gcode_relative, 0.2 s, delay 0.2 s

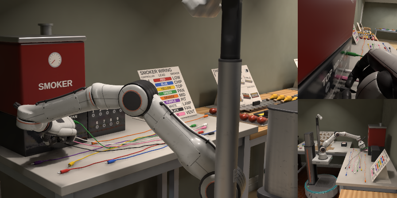R 815 86 41, 53 -26 -80, -4 -96 28, 0, tips 24 52 155, 26 78 156, 10 64 91, -14 60 82, -30 58 74. Base. Camera -614 939 522, 71 -68 -18, -69 -72 0

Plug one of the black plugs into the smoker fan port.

M100 (thumb) 1.0 5.1 -3.1
M100 (index) 1.2 -4.1 -3.0
M100 (little) -0.4 -0.1 -1.0
